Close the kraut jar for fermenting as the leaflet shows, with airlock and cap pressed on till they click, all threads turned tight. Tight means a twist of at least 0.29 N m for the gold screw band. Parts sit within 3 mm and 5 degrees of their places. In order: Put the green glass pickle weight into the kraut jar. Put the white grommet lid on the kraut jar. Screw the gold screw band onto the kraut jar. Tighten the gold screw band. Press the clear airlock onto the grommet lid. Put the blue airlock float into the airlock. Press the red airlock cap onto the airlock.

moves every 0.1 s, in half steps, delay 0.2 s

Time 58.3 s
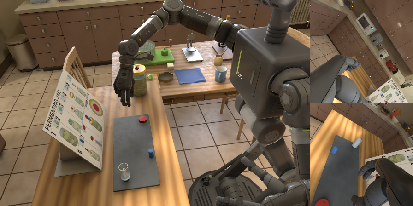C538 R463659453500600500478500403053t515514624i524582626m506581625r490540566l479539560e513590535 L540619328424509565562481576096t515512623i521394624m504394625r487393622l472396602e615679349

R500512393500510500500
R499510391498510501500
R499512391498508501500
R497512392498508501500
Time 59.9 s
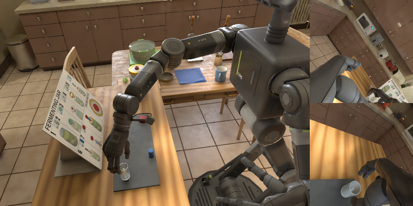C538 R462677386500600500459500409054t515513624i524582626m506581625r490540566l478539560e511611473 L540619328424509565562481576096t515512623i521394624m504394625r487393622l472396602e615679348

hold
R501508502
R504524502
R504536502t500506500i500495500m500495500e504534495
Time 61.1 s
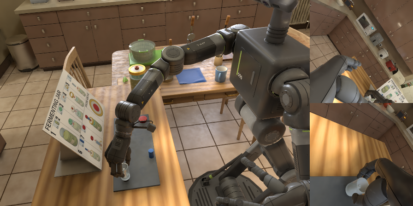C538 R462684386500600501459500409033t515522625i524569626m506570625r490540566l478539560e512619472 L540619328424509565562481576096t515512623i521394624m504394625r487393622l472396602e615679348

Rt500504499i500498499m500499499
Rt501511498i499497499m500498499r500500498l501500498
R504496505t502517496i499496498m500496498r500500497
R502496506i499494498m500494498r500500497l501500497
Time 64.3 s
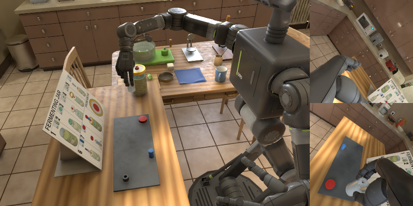C538 R464647485499600500495500400026t515526624i525566625m505568625r490543556l478542551e523605556 L540619328424509565562481576096t515512623i521394624m504394625r487393622l472396602e615679348

R501478612502490499500
R500480610502492499500
R501478612502490499500e528492524
R503480610500490500500
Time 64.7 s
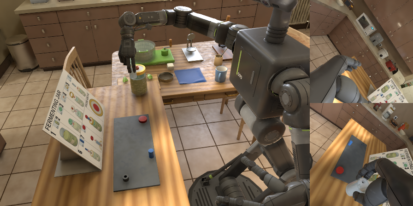C538 R465643505499600500501500400026t515526624i525566625m505568625r490543556l478542551e528605562 L540619328424509565562481576096t515512623i521394624m504394625r487393622l472396602e615679348

R503480610500490500500
R501488604502492499500
R501494592502492499500
R500512557
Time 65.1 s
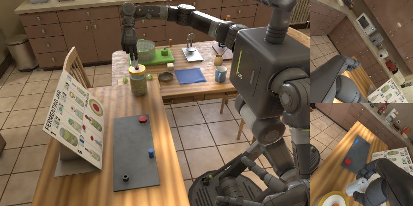C538 R465639530499600499508499400026t515526624i525566625m505568625r490543556l478542551e533604567 L540619328424509565562481576096t515512623i521394624m504394625r487393622l472396602e615679348

R499526526i496477491m500479490
R499522506
hold
hold
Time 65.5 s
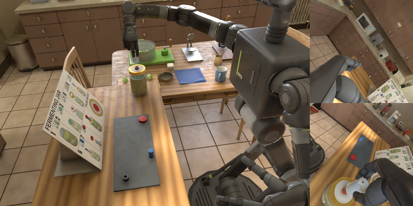C538 R465643539500600499510499401026t515526624i525566625m506568625r490543556l478542551e534606568 L540619328424509565562481576096t515512623i521394624m504394625r487393622l472396602e615679348

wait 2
R500498497
R499498496
R499498496
hold
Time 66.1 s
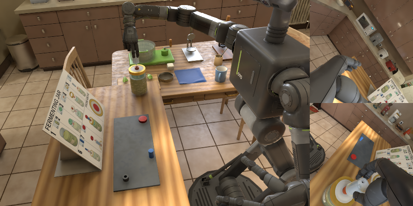C538 R465643538500600500510500401026t515525624i525566625m506568625r490543556l478542551e534606567 L540619328424509565562481576096t515512623i521394624m504394625r487393622l472396602e615679348

hold
hold
R502506499t506540482i495477491
R504514499500500503500
R504522499
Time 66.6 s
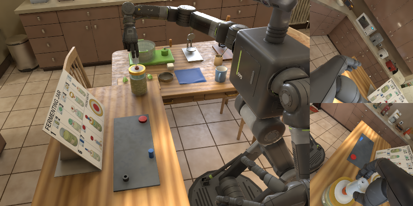C538 R465643538500600500510500401026t515525624i525566625m506568625r490543556l478542551e534606567 L540619328424509565562481576096t515512623i521394624m504394625r487393622l472396602e615679348

R503524500
R502524499
R500516500
R500508500
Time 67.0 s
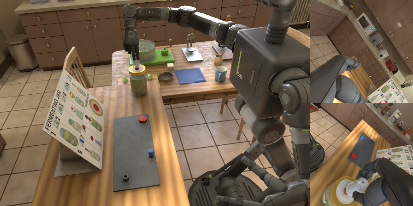C538 R466648538499600500510500401027t516525624i523566625m506567625r490543556l478542551e535608569 L540619328424509565562481576096t515512623i521394624m504394625r487393622l472396602e615679348

hold
hold
hold
R500504500
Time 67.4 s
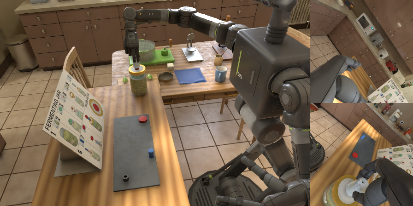C538 R466649538499600500510500401027t516525624i523566625m506567625r490543556l478542551e535608569 L540619328424509565562481576096t515512623i521394624m504394625r487393622l472396602e615679348

R498508501
R498514504
R498520504
R496524505t504540482
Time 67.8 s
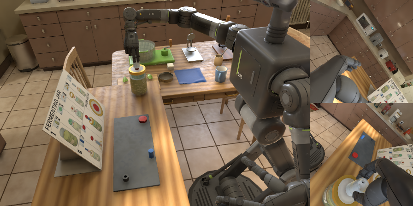C538 R466650538498600499510499401027t516525624i523566625m506567625r490543556l478542551e535608569 L540619328424509565562481576096t515512623i521394624m504394625r487393622l472396602e615679348

R495528506
R495530506t504541482i497479492m500481492
R494530509
hold
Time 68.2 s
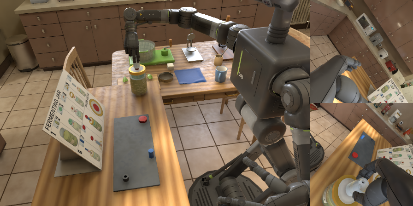C538 R466650538498600499510499401027t516525624i523566625m506567624r490543556l478542551e535609569 L541619327424509565562481576096t515512623i521394624m504394625r487393622l472396602e615679348

hold
hold
R498520507t503537485i498480493m499482493
R498512504t503534487i498482494m499484494
R500506503t502532489i498483495m499485495
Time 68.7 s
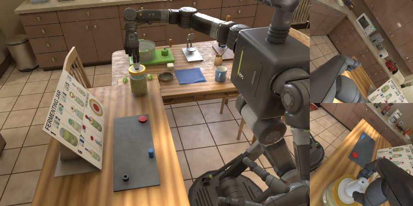C538 R466650538498600499510499401027t516525624i523566625m506567624r490543556l478542551e535609569 L541619327424509565562481576096t515512623i521394624m504394625r487393622l472396602e615679348

R500500500t502530489i498484495
R500498500t502529490m500486495
R500498500t502528491i499485496
hold
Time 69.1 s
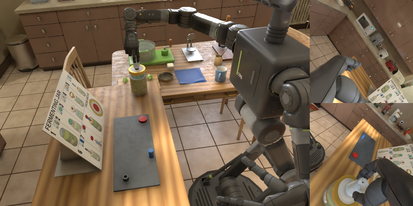C538 R466650538499600500510500401027t516525624i523567625m506568625r490543556l478542551e535608569 L540619328424509564562481576096t515512623i521394624m504394625r487393622l472396602e615679348

R500498500t502527491
Rm499487495
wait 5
R501498502
hold
hold
Rt501513497i498493498m500493498
Rt501500500i500499500m500499500
Rt500499500i500501500m500501500
Rt500499500i500501500m500501500
Rt500499500i500502500m500502500
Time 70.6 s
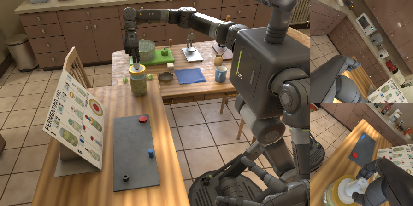C538 R466650538499600500510500401031t516523624i525568626m505569626r490543556l478542551e535608569 L540619328424509565562481576096t515512623i521394624m504394625r487393622l472396602e615679348

Rt500498500i500502500m500502500
Rt500493499i500509499m500509499r500498504l500498502
Rt499492500i500510500m501510500r500499503l501498503
Ri499507500m501507500r500498506l501498505
Rm501501500r500499504l500500504
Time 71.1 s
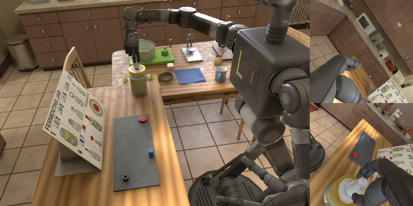C538 R466650538499600500510500401042t516518624i524575625m505576625r490542558l478540552e535608569 L540619328424509565562481576096t515512623i521394624m504394625r487393622l472396602e615679348

Rr500500504l500500502
Rr500500502l500500502
R499492498r500500502
R499478498r500500502l500500502
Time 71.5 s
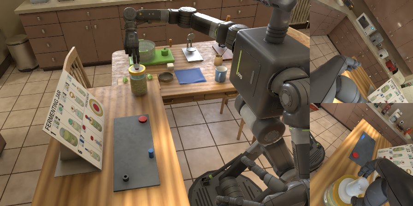C538 R466650538499600500510500401050t515514624i524579626m507579625r490541563l478540557e535608569 L540619328424509565562481576096t515512623i521394624m504394625r487393622l472396602e615679348

R502462499r500500502
R502452499r500499501
R500454500r500499501l501500501
R500466500
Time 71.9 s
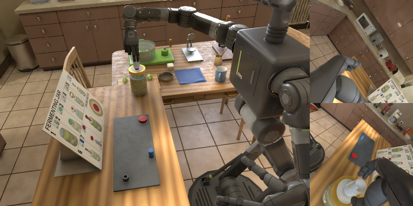C538 R466645538499600500510500401050t515514624i524579626m507579625r490541566l478539559e535606569 L540619328424509565562481576096t515512623i521394624m504394625r487393622l472396602e615679348

R500478500
hold
hold
hold
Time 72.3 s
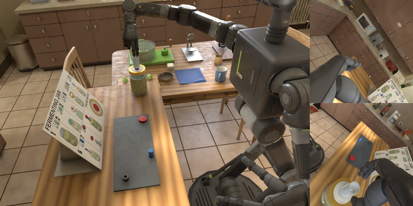C538 R466639538499600500510500401050t515514624i524579626m507579625r490540566l479539560e534605568 L540619328424509565562481576096t515512623i521394624m504394625r487393622l472396602e615679348

Ri500502500
Rt500494501i499508501m499491497
Rt499485501i495517501m498474480
Rt500478499i494519499m499468462
Rt500481498i494516497m501478459
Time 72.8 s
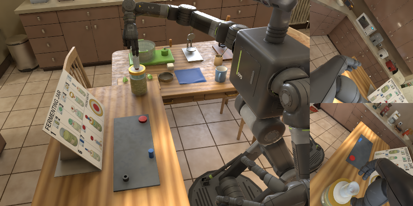C538 R466639538499600500510500401056t515507625i522589627m505566618r490540566l479539560e534605568 L540619328424509565562481576096t515512623i521394624m504394625r487393622l472396602e615679348

Ri496509497m501492472
Rm501499489
Rm500499496
hold
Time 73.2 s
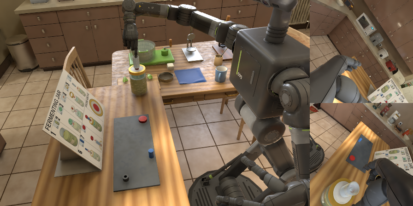C538 R466639538499600500510500401071t515488623i515605624m506544576r490540566l479539560e534605568 L540619328424509565562481576096t515512623i521394624m504394625r487393622l472396602e615679348

hold
R499498496m500500499
R495498484498500501500e498494497
R488500467495502504500e494492495
R483500450491504504500e490496493
R477500432488506507500e486500491
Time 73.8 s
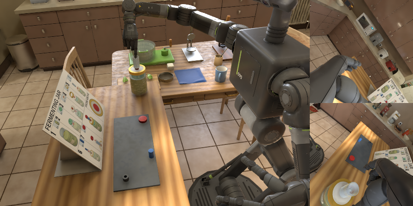C538 R465639536498600499510499401072t515488623i515606624m506543574r490540566l479539560e534604567 L540619328424509565562481576096t515512623i521394624m504394625r487393622l472396602e615679348

R474500415485506506500e482500486
R473500398481508504500e482500483
R475498379475510504500e481504482
R479496368473514500500e480504480
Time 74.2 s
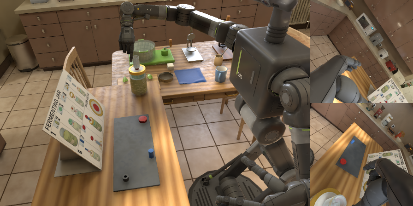C538 R460639521494599490506490401072t515488623i515606624m506543574r490540566l479539560e531604564 L540619328424509565562481576096t515512623i521394624m504394625r487393622l472396602e615679349

R483492358469516498500e478502477
R490492350466518495500e476504475
R499492346464520489500e478504474
R507490342461522482500e474506469
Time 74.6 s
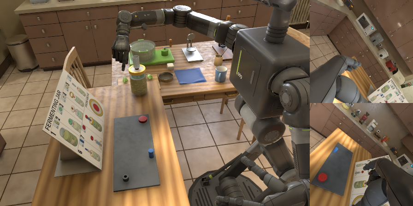C538 R455638492493596471497471404072t515488623i515606624m506543574r490540566l479539560e526604559 L540619328424509565562481576096t515512623i521394624m504394625r487393622l472396602e615679349

R515492346460526477500e473506468
R521494354461528472500e476504468
R525500364465530466500e472510463
R530506373467532460500e473512460
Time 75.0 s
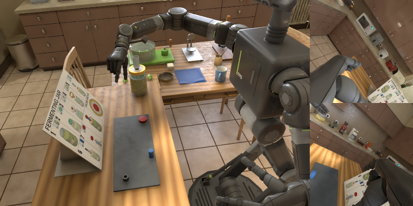C538 R457636463497587451480452415072t515488623i515606624m506543574r490540566l479539560e521605554 L540619328424509565562481576096t515512623i521394624m504394625r487393622l472396602e615679349

R534512385469532456500e477508462
R536524401474534455500
R538530417479536456500
R542540429485536454500
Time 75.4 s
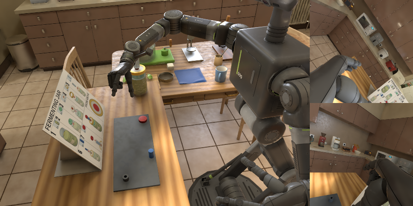C538 R463638433508571430444445438072t515488623i515606624m506543574r490540566l479539560e515607544 L540619328424509565562481576096t515512623i521394624m504394625r487393622l472396602e615679348

R541548444491534454500
R541550454495532456500
R539554468498532461500
R542556479504530465500
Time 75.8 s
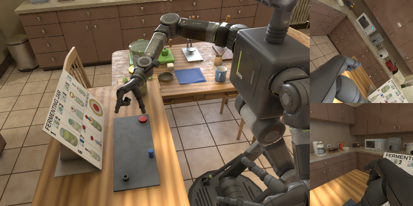C538 R472646419511561422416463460072t515488623i515606624m506543574r490540566l479539560e511608537 L540619328424509565562481576096t515512623i521394624m504394625r487393622l472396602e615679348

R540554490506526468500
R536548495505522474500
R533544500506520478500e493506480
R528536501507516482500e493496480
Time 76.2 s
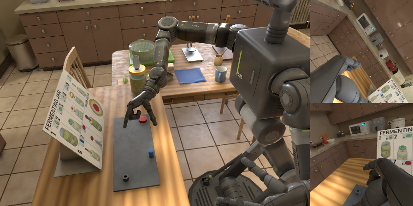C538 R480657414510560421403486478072t515488623i515606624m506543574r490540566l479539560e509611532 L540619327424509565562481576096t515512623i521394624m504394625r487393622l472396602e615679348

R522526503508514487500
R515518504504508492500
R510508503502504496500
hold
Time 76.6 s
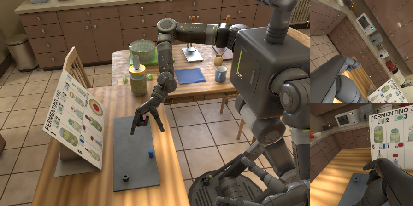C538 R485665414508562422401499489072t515488623i515606624m506543574r490540566l479539560e508611528 L540619328424509565562481576096t515512623i521394624m504394625r487393622l472396602e615679349

hold
hold
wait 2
R501498504
R499498506
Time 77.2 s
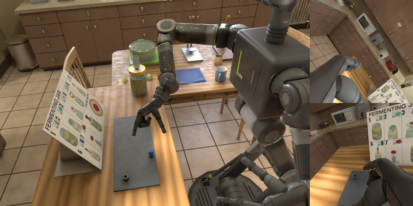C538 R486665414508563422401500490072t515488623i515606624m506543574r490540566l479539560e508611528 L540619328424509565562481576096t515512623i521394624m504394625r487393622l472396602e615679349

hold
hold
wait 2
R501516502t500506502i500494502e501524504
R501534502t500512502i500487502e502548503
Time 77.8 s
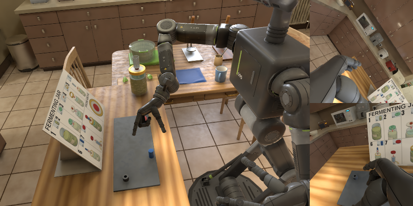C538 R486665415508563422401500490072t515488623i515606624m506543574r490540566l479539560e508611529 L540619328424509565562481576096t515512623i521394624m504394625r487393622l472396602e615679349

R500556503t500515501i500484501
R500566503i500488500
R501572502t500508499i500490499
R501566502t500510500i500488500
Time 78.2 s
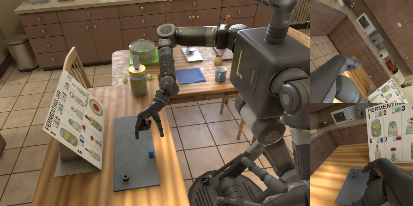C538 R486674415508563423401500489050t515502625i515590626m506543574r490540566l479539560e509622529 L540619328424509565562481576096t515512623i521394624m504394625r487393622l472396602e615679348

R501548502t500512500i500489500
R500530503t500511500i500495500
R500512503t500499500
R500504503t500504499i500492499m500500499r500500499l500500499
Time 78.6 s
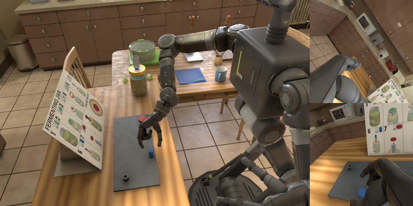C538 R486686414508563422401500489031t515514625i515576625m506543574r490540566l479539560e511632528 L540619328424509565562481576096t515512623i521394624m504394625r487393622l472396602e615679348

Rt500500499i500498500m501500500r499500500l500499500
Rm500500501
Rt501509499i501492499m500500499r500500499l500500499
R501504502t500502500i500498500m499500500r501500500l500501500
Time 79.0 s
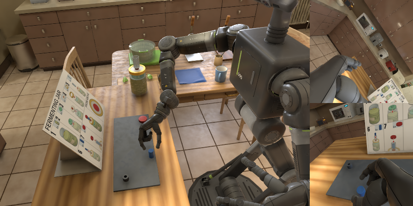C538 R486687415508563422401500489026t515517624i515573625m507543574r490540566l479539559e511632528 L540619328424509565562481576096t515512623i521394624m504394625r487393622l472396602e615679348

R503516500t500508500i500493499m500500498r500500498l500501499
R503522500t499499501i499501501m500500501r500500501l500500501
R500520500t499502501i499498501r500500501
R500514500t500503501i500498501
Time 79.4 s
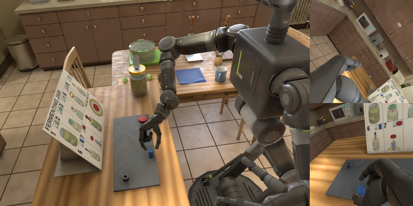C538 R486689414508563422401500490017t515523624i516568625m506543573r490540565l478540559e511635528 L540619328424509565562481576096t515512623i521394624m504394625r487393622l472396602e615679348

Rt500505500i500494500
Rt500506500i500493500
Rt500506500i500493500
R501498502502500499500t500505500i501493500
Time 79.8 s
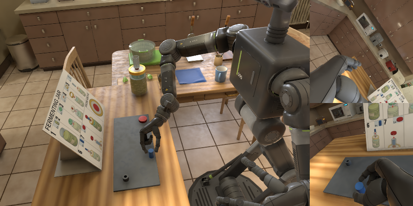C538 R486692414508563422401500490013t515526625i515565626m506543574r490540566l478539560e512636528 L540619328424509565562481576096t515512623i521394624m504394625r487393622l472396602e615679348

Rt501503499i501495498
Rt501508497i502491496m500500498r500500498l501500498
R500496503t501511496i501490496m500500497r500500497
R500476503m500500497r500500497l501500497
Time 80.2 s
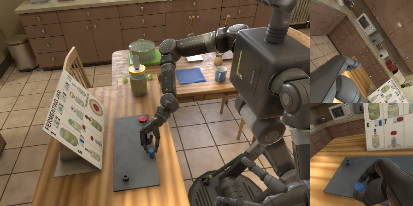C538 R486692414508563423401500490009t515528625i516561626m506543574r490540566l478539560e511636527 L540619328424509565562481576096t515512623i521394624m504394625r487393622l472396602e615679348

R499454508t501511497m500500497r500500497
R496432528498506501500m500500497r500500497l501500497e496450528
R494424552500512500500m500500497r500500497e502440546
R490430577500518500500e515450564
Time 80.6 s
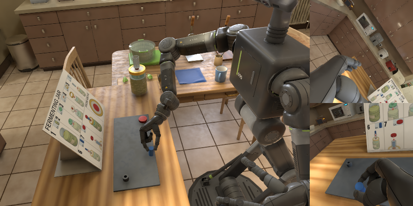C538 R486686415508563423401500490008t515529624i516560625m506544570r490540562l479539556e511630530 L540619328424509565562481576096t515512623i521394624m504394625r487393622l472396602e615679348

R486442595500522500500m500500497r500500497l500500498e528462577
R485448604499524498500e537468582
R487452602499524498500m500500497r500501498l500501498e542470579
R487452602500524500500e546468575
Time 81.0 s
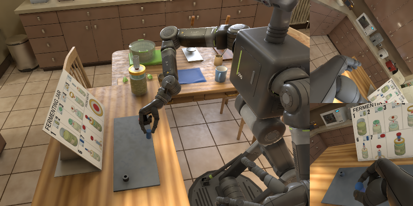C538 R483672431497563422400500504008t515529624i516560625m506544567r491540559l479539554e516621545 L540619328424509565562481576096t515512623i521394624m504394625r487393622l472396602e615679349

R487452602500524500500m500500497r499501499l500501499e552470573
R485452604500526500500e558470574
R485454604500524500500e562472566
R484454602500524500500m500501499r500501499l500501499e565472564
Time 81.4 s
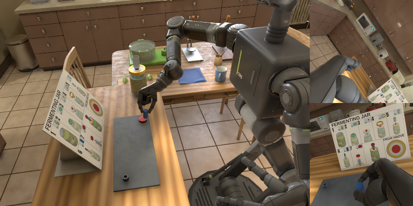C538 R480663452484563424402500521008t515529624i516560625m506544564r490541557l479541552e527615561 L540619328424509565562481576096t515512623i521394624m504394625r487393622l472396602e615679349

R485456604500524500500
R485454604500524500500
R484458602500526500500r500502499
R484458602500526500500
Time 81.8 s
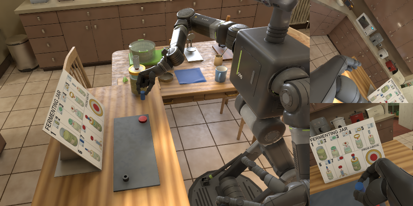C538 R477653474470563428408500538009t515529624i516560625m506545562r490541557l478542551e541611573 L540619328424509565562481576096t515512623i521394624m504394625r487393622l472396602e615679349

R484458602500526500500
R483460605500526500500
R483460605500526500500
R482462606500526500500
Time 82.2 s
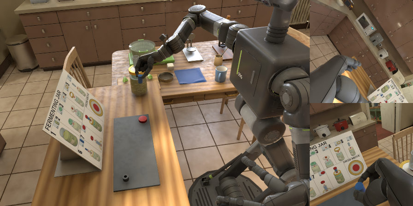C538 R473645495458563434416500555009t515529624i516560625m506545562r490543556l478542551e556611581 L540619328424509565562481576096t515512623i521394624m504394625r487393622l472396602e615679349

R481462604500526500500
R482462603500526500500
R482464603500526500500
R483470598502526499500
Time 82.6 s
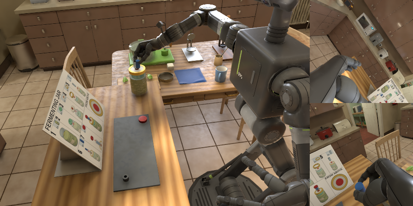C538 R470637517446562443427500569009t515529624i516560625m506545562r490543556l478542551e568612585 L540619328424509565562481576096t515512623i521394624m504394625r487393622l472396602e615679349

R485480586503524500500
R488502557501516502500
R492522526e513508500
R496522505e504508499
